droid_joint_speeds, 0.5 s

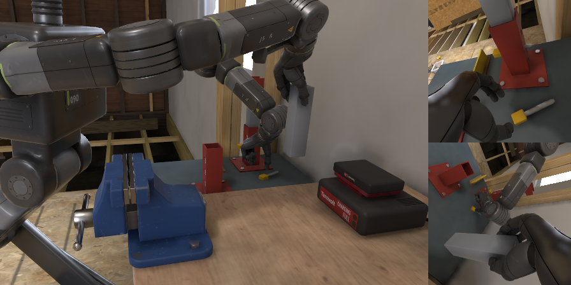R joints 101 13 -80 54 119 -71 -91, 611 30 342, 44 21 -87, -51 86 -4, 36, tips 16 31 124, 21 82 125, 4 81 125, -13 79 122, -27 78 109. L joints 94 22 -127 62 -85 95 2, 525 314 62, 14 17 -98, 76 -65 -1, 45, tips 15 -17 124, 23 -77 125, 6 -77 125, -10 -40 66, -21 -39 60. Torso joints 258. Base. Camera 534 -783 501, -14 94 -32, 99 15 2

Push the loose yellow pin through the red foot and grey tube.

[0.00, 0.00, 0.00, 0.00, 0.00, 0.00, 0.00, 0.78, -0.003, 0.000, 0.000, 0.000, 0.000, 0.000, 0.000, 0.000, 0.000, 0.000, 0.000, 0.000, 0.000, 0.000, 0.000, -0.03, -0.03, 0.01, -0.09, 0.01, 0.00, -0.03, 0.52, 0.000, 0.000, 0.000, 0.000, 0.000, 0.000, 0.000, 0.000, 0.000, 0.000, 0.000, 0.000, 0.000, 0.000, 0.000, 0.000, 0.000, 0.000, 0.000]
